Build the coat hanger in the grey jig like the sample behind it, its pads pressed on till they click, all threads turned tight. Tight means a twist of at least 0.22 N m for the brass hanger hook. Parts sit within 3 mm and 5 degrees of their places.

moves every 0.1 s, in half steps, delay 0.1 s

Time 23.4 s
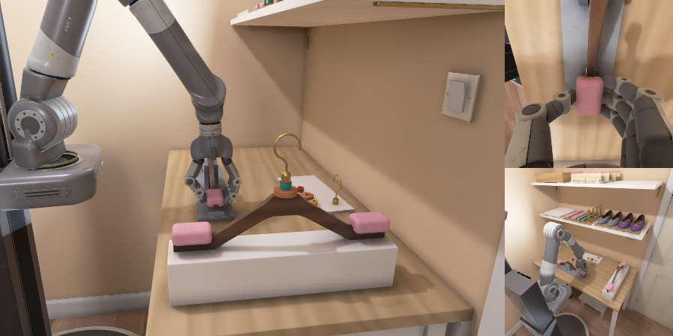C519 R474606501504600501599495516039t500469674i530531677m500531677r470531677e412461482

hold
R499518502
R499504502
R499502502
hold
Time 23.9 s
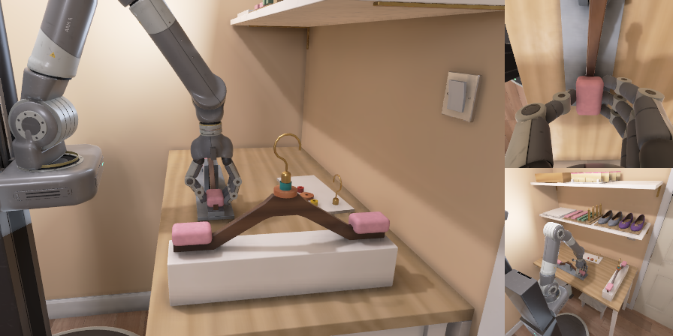C519 R475606501504600501599496516039t500469674i530531677m500531677r470531677e412461482

hold
Rt500532490i500492498m500482496r500492498
Rt500513501i500511505m500500503r500511505
Rt500481510i500555502m500523506r500549504
Rt500447504i500574491m500546503r500579488
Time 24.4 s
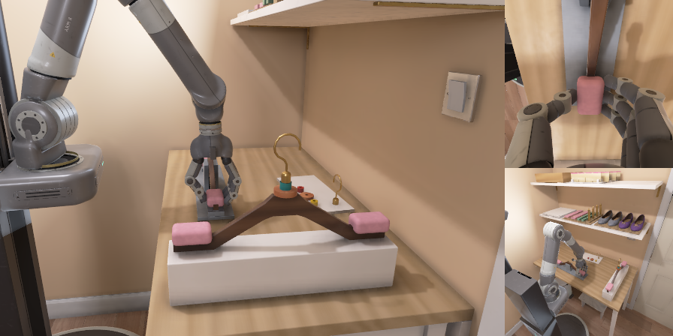C519 R474606501504600501599496516044t500469677i530545682m500537681r470545683e411461482

R504506501t500441500i500577476m500553497r500571481
Rt500453494r500541482
Ri500523485m500519495r500516490
Rt500491497i500509493m500507498r500512491
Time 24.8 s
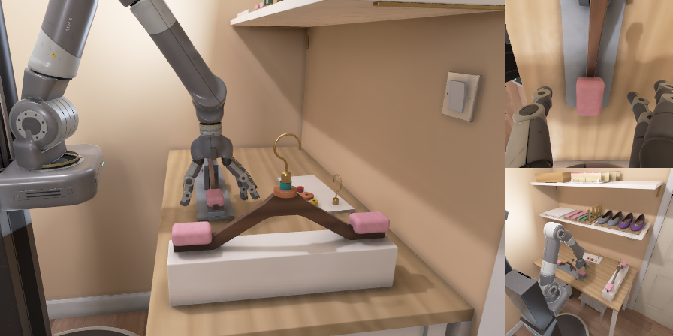C519 R474606501504600501599496516152t500413678i530620660m500588679r470614665e412461482

Rt500494497i500504496r500510492
R500490500t500505498m500491500r500508493
R500472500t500509499m500488500
R504454501t500510499m500489500
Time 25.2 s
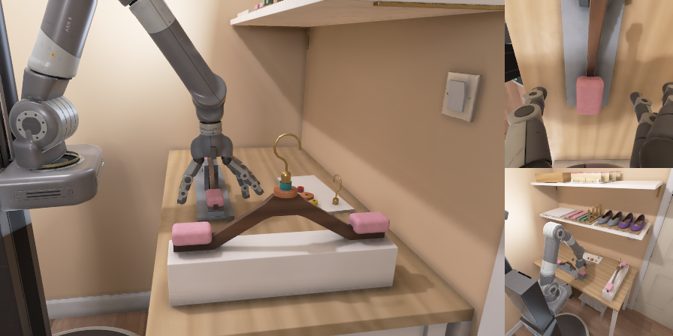C519 R474604501504600501599496516144t500415677i530624657m500582679r470624657e410460482

R508440502t500509499i500501500m500490499
R528448510499496502500t500508500m500489500
R561472521499492502500t500507500m500489500
R585496529499488502500t500507500m500488500
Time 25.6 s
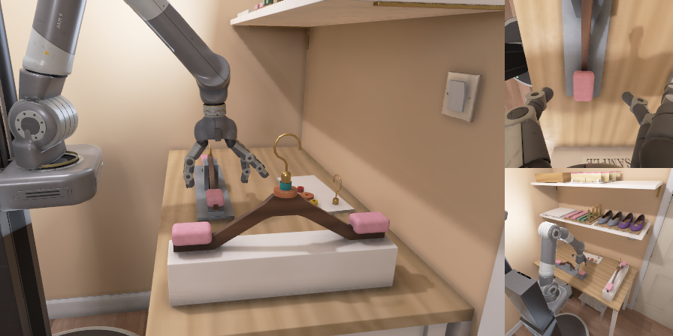C519 R481593504503600501598497519121t500424676i530625656m500569678r470624657e408459482

R591506531500484500500t500507500m500488500
R589510530500482500500t500507500m500489500
R587512530500480500500t500508500m500488500e577540500
R589516530500480500500t500508499m500488500
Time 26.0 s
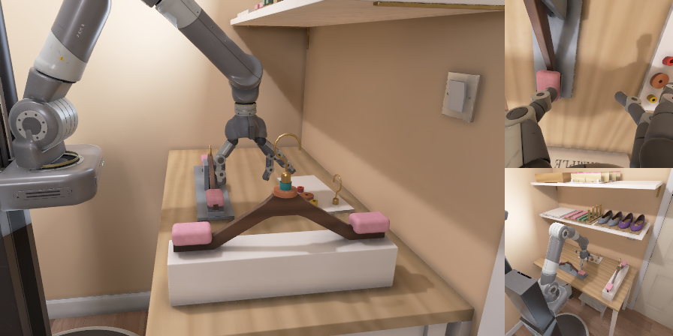C519 R499595510502600501595498531103t500431676i530625657m500558678r470624657e421465484

R588516528501480498500t500509499m500488496
R587516530501480498500t500509499m500488490
R587518530501480498500t500509500m500488484
R585522529501482498500t500510500m500495492
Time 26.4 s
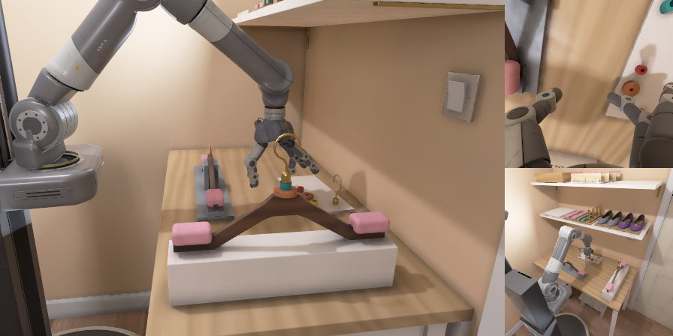C519 R521599517501600501589499547074t500441676i530625657m500539669r470624657e441479486

R583526529501484498500t500510500m500496492
R578528527501486498500t500512494
R567530522501488498500t500512489m500498497
R551530518501492498500t500512485
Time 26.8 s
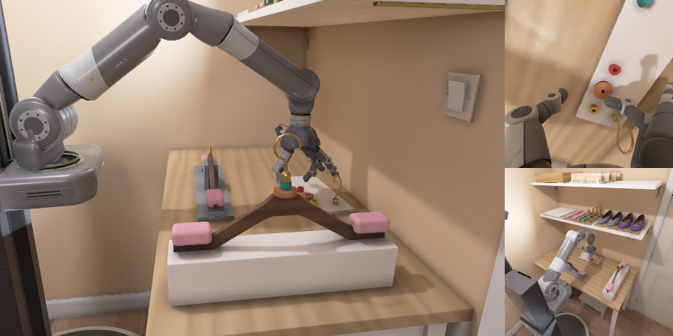C519 R536604523501600501583499555059t500453673i530625657m500535662r470624657e451490489

R534532511t500510494i500499501m500495499r500499501
R519526507t500512501i500496503m500482493r500498503
Rt500497503i500499500m500501500r500501500
R500500500t500498495i500501499
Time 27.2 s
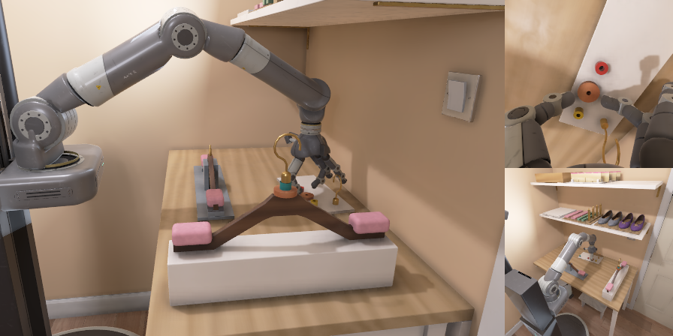C519 R543610525501600501582499557035t500466666i530622659m500525658r470624658e458500491

Rt500496495r500501499
R500500500
R502508501t500499498
R502524501
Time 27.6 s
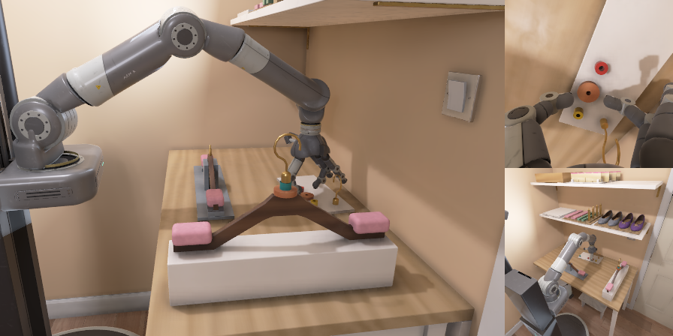C519 R543611525501600501582498557049t500463660i530625657m500535661r470625657e458500491

R500532500
R500528500
R500518500
hold
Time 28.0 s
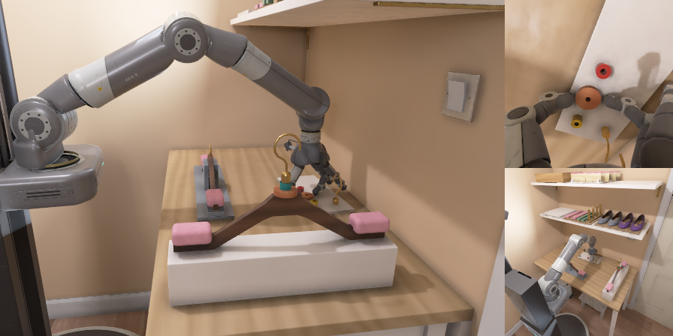C519 R543616525501600501582498557049t500463659i530625657m500535661r470625657e460503492

hold
hold
Rt500508499m500492499
R500506500t500512499m500488499
hold
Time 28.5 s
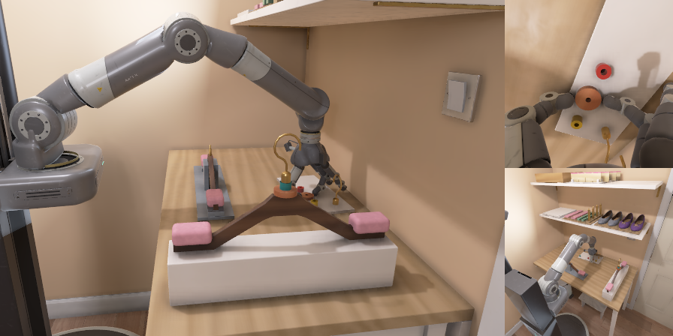C519 R543616525501600501582498557039t500467658i530625657m500530661r470625657e460503492

Rt500503500m500498500
Rt500501499i500498501m500497498r500498501
Rt500503498i500494505m500494497r500493506
Ri500493506m500493497r500493506
R498500499i500492506r500492506
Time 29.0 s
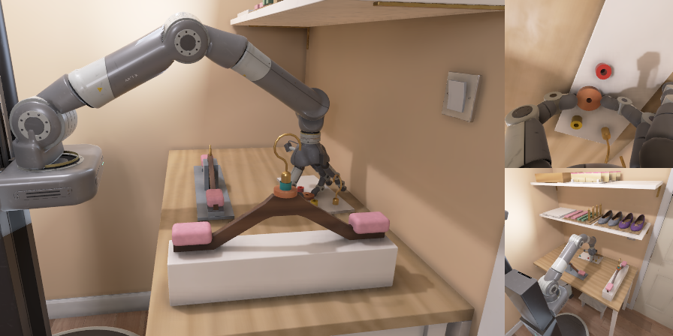C519 R543617525501600501582498557036t500469658i530621660m500529660r470621660e460503492

R491478502i500492506r500492506
R480454505500498500500i500492506r500492506
R449438513i500492505r500492505
R415436523i500492505r500492505
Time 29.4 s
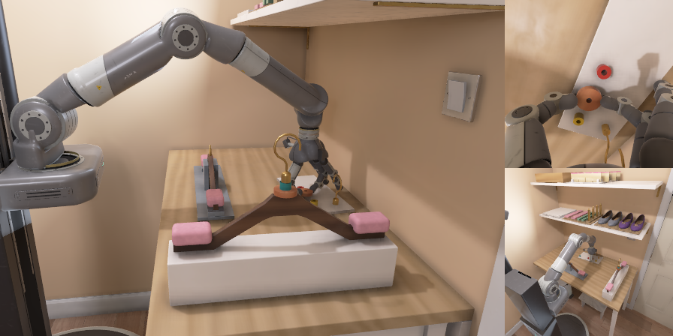C519 R539610526502600501582498558036t500470658i530612667m500529660r470612667e455495491

R397434528498498501500i500492505r500492505
R393436527498496501500i500492505r500492505
R391438528499496502500i500492505r500492505e424428492
R389440528499496504500i500493504r500493504
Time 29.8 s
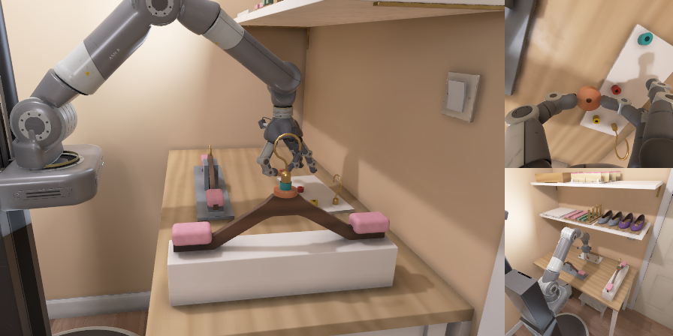C519 R517596532502600501580498559036t500470658i530603673m500529660r470602673e437476491

R389440526499496504500
R390442530499496504500
R388444530499496504500
R389448528
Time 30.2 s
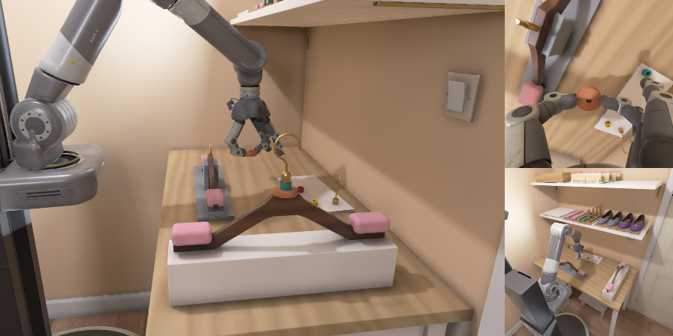C519 R493583538501600500579499562036t500470658i530597676m500529660r470597676e418464490

R398456526499498504500
R413470524
R435492520
R458508511499498502500
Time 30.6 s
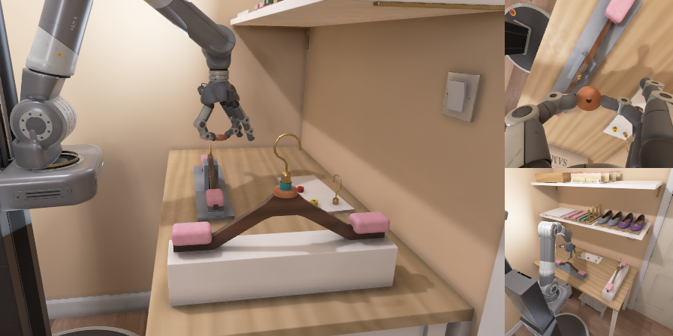C519 R472575543501600500578499563036t500470658i530597676m500529660r470597676e403458489

R480514505
R495512503
R499506502
R500502500
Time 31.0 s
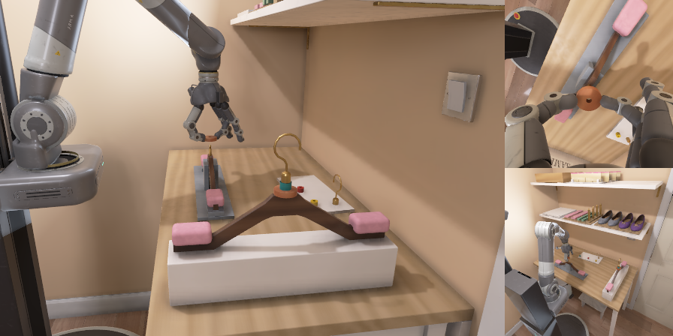C519 R468578544500600500577500564036t500470658i530597676m500529660r470597676e402458490

hold
hold
R502508501
R502518501
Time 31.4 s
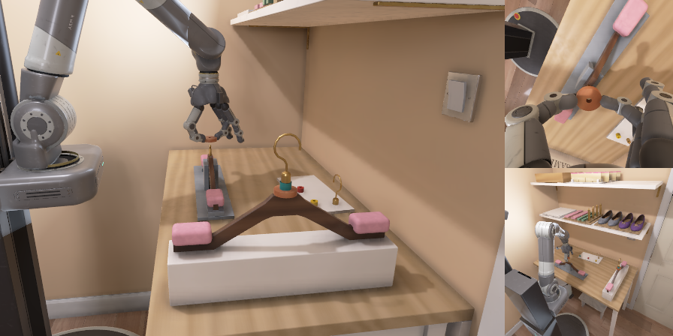C519 R468578544500600500577500564036t500470658i530597676m500529660r470597676e403458490

R500522500
R500522500
R498524499
R501528498
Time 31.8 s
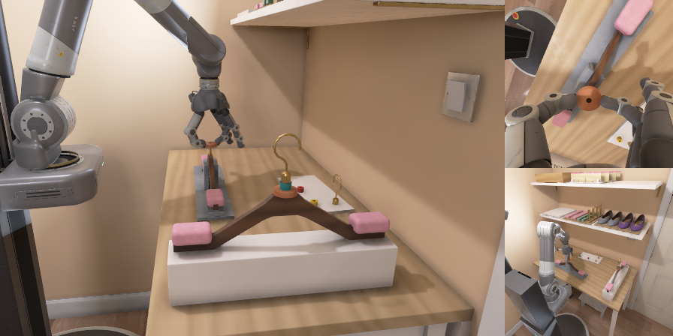C519 R468583544500600500577500564036t500470658i530597676m500529660r470597676e405459490

R501528498
R500524500
R500518500
R500512500
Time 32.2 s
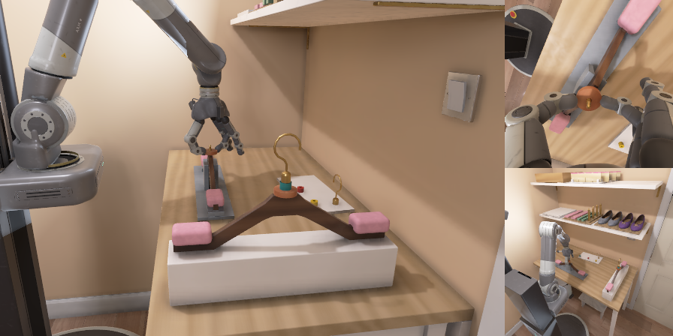C519 R468589544500600500577500564036t500470658i530597676m500529660r470597676e409460492

R500506500
hold
hold
R500498500t500502499m500495498
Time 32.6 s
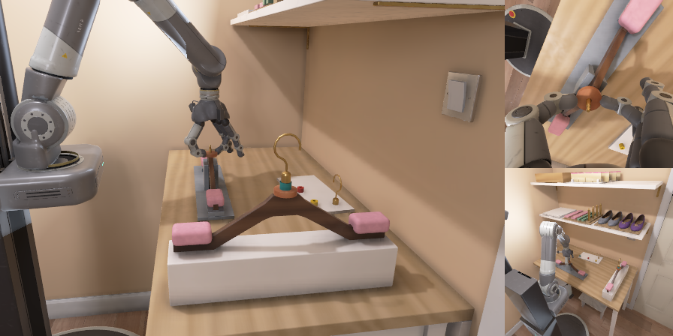C519 R468590544500600500577500564036t500470658i530597676m500529660r470597676e409461492

Rt500501500m500498500
R500496500t500499500m500501500
R500490500t500498500m500502500
R500470500t500496500m500503500
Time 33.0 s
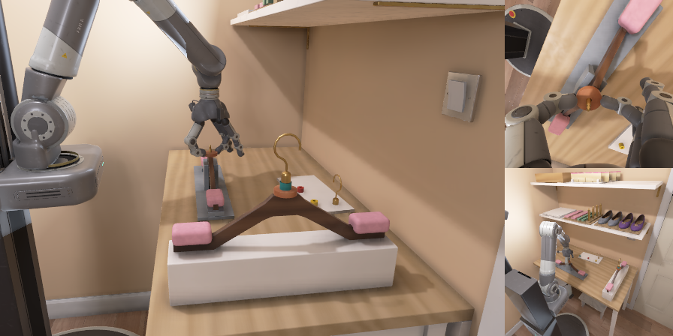C519 R468589544500600500577500564038t500468658i530597676m500530660r470597676e409460492

R506450502t500495500m500504500
R540454513i500512493m500504500r500512493
R578474527500498500500i500520488r500520488
R604504537500496500500i500520487r500520487
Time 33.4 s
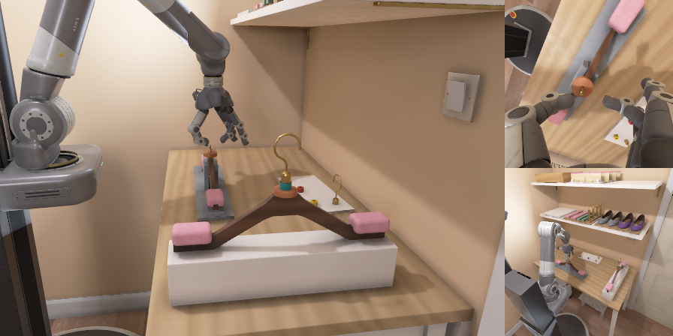C519 R473580546501600500577500564046t500464658i530602673m500534660r470602673e407460491

R613522541502494499500i500514490r500514490
R615532544502494499500i500506495r500506495
R615536542503494497500i500505496r500505496
R615542542501494496500i500505496r500505496
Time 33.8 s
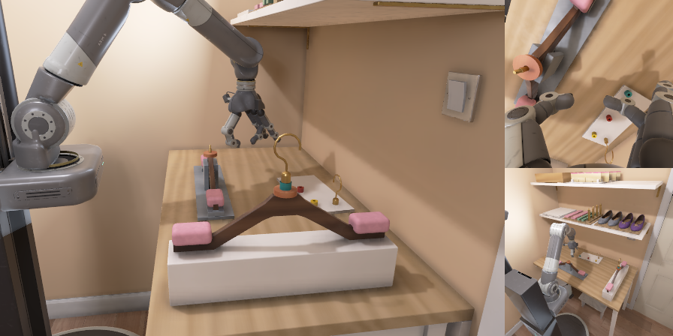C519 R501586557500600501574499567047t500464658i530618663m500534660r470618663e432474499

R611544541501494496500i500505496r500505496
R604548538503494497500i500505496r500505495
R592550535503496497500
R568550525r500504496
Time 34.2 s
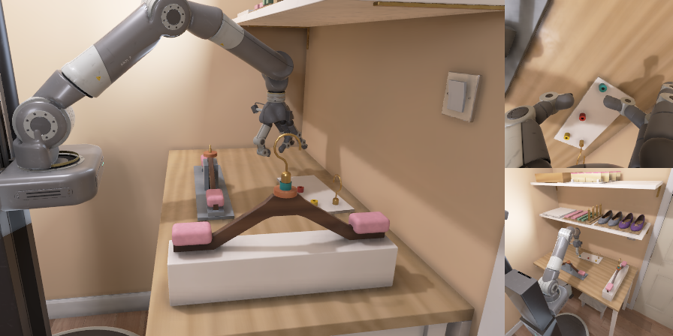C519 R524596565501600502571498570047t500464658i530623658m500534660r470621660e449493508

R543548516501498496500i500502498
R521528508
hold
R500500500
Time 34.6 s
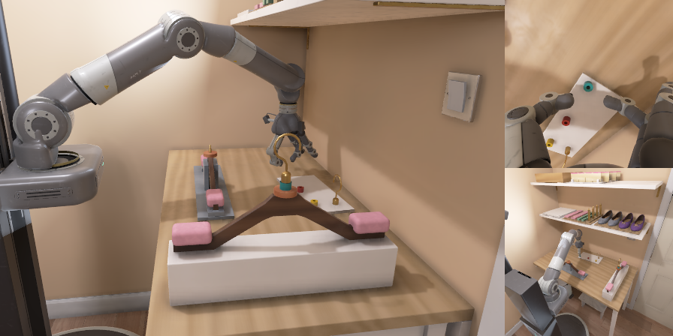C519 R530603567502600502571497571047t500464658i530623659m500534660r470621660e453501511

Rr500505496
R500502500t500503500i500502498m500496500r500503497
R500510500t500504500m500495500
R500518500r500501499
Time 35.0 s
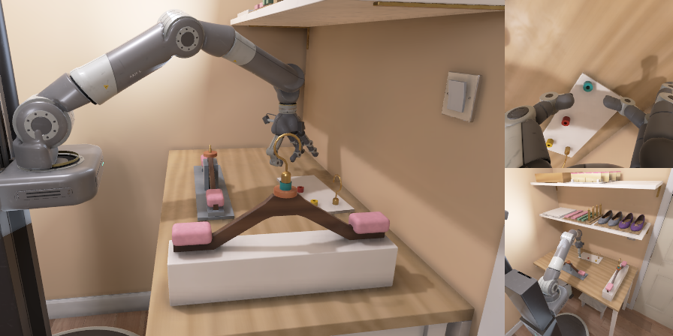C519 R530603567502600502571497571043t500465658i530622659m500532660r470624658e454501510

R500524500t500504500m500495500
R500524500t500504499i500502498m500496498r500500501e510512494
R500522500t500512496i500499500m500483493r500495505
R501524498t500502499i500503497m500495498r500499501
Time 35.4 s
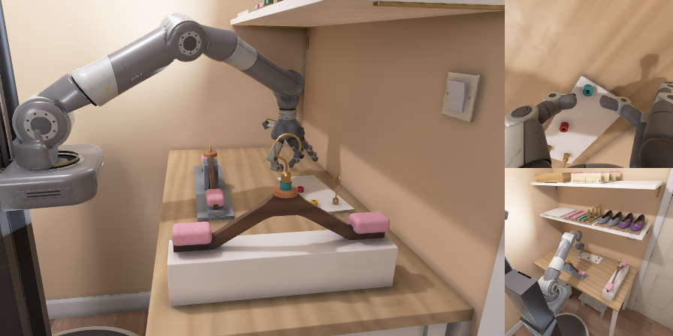C519 R530609567502600502571497571031t500470657i530621661m500525658r470624658e455503510

R500524500t500510496i500501499m500484493r500497502
R499524502t500497502i500508493m500507504r500502498
R500522500i500505496m500508504
R500520500
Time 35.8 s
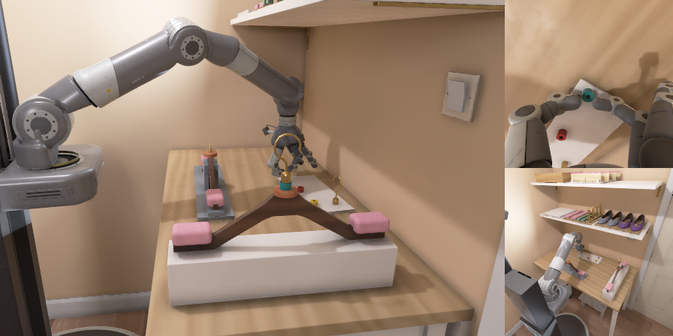C519 R530614567502600502571497571024t500474657i530623659m500521658r470623658e457506510

R500516500t500498501i500502498
R500512500i500501499r500501499
R500506500
R500502500
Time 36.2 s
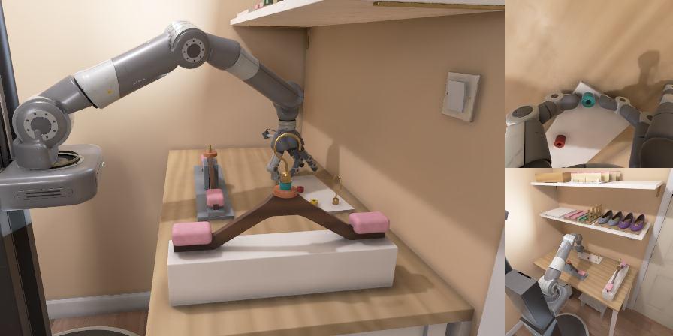C519 R530617567502600502571497571031t500472657i530624657m500526660r470625657e457507511

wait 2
Rt500509501m500492500
R500504500t500501500m500498499
Rt500503499i500497503m500495498r500496503
Rt500504498i500493506m500493496r500493506
Rt500506498i500493506m500491496r500493506
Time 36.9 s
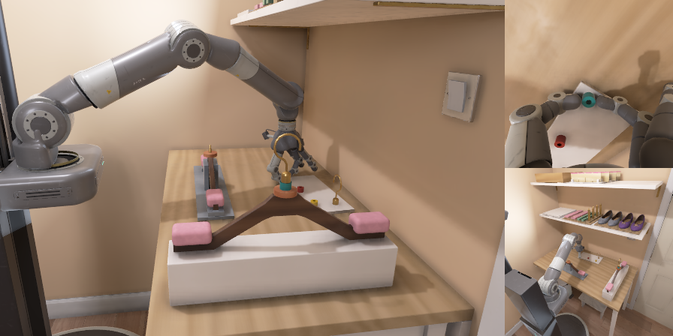C519 R530617567502600502571497571023t500475657i530624658m500522659r470623659e457507511

Rt500505499i500492506m500493498r500492506
Rt500505499i500492506m500495499r500492506
R500496500i500492506m500495499r500492506
R500476500t500505499i500492505m500494498r500492505
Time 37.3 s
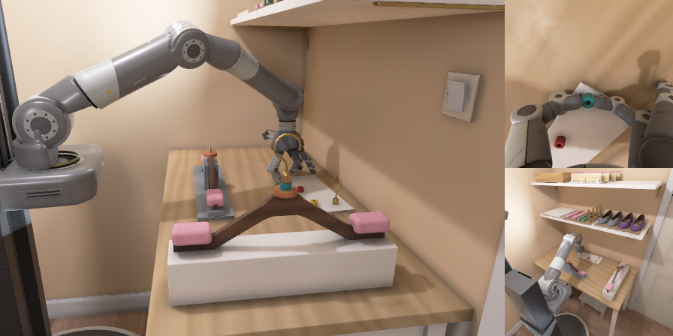C519 R530617567502600502571497571016t500478656i530614666m500518658r470613666e457507511

R496452499t500505499i500492505m500493498r500492505
R474434491i500493504m500492497r500492505
R446428479500498500500i500492504r500492505
R421430470500496500500t500505498i500493504m500491496r500492504
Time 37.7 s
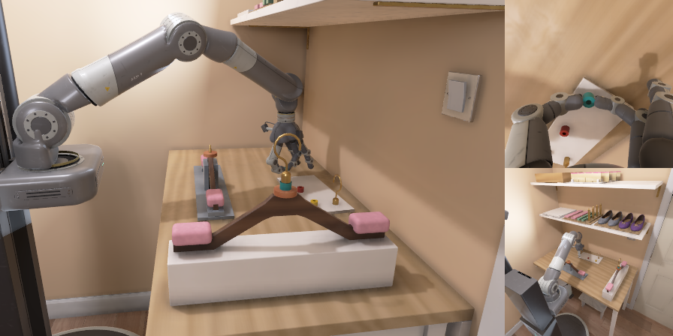C519 R526606566503600502570496571015t500479657i530605672m500518659r470604672e451495507

R409438467
R402444465499496502500t500506498i500495502
R400446463499496502500i500497501r500496501
R400446463499496502500
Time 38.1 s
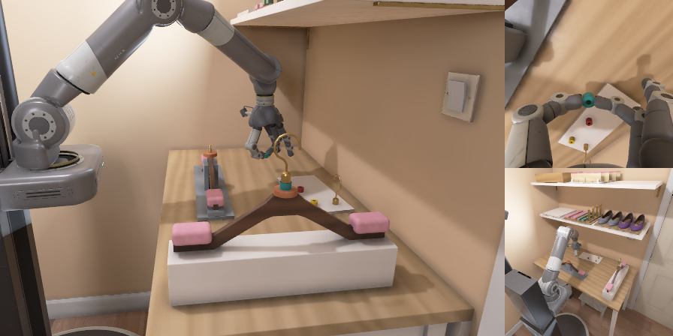C519 R506593558503600503568496573015t500479657i530597675m500518659r470597675e435476498

R400448463499496502500i500498501r500498501
R400450464499496504500
R404452466
R413460470499498504500
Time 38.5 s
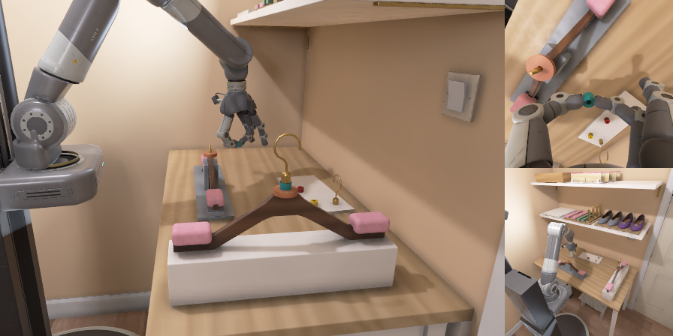C519 R484581550503600503566495575015t500479657i530595676m500518659r470595676e414462491

R426470474499498502500
R443482480
R461494485
R481504493
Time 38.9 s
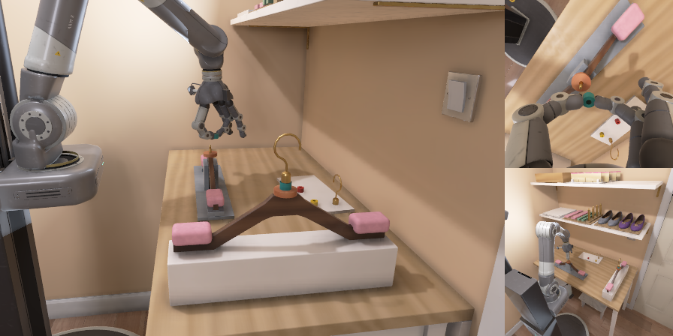C519 R469576545503600503565495576015t500479657i530595676m500518659r470595676e400457488

R494508498
R500506500
R500502500498498501500
hold
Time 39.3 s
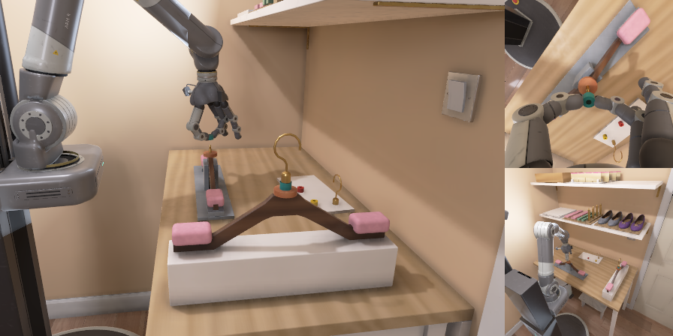C519 R468577544502600503565496576015t500479657i530595676m500518659r470595676e400457488

R500500500500500500500
hold
hold
R500512500
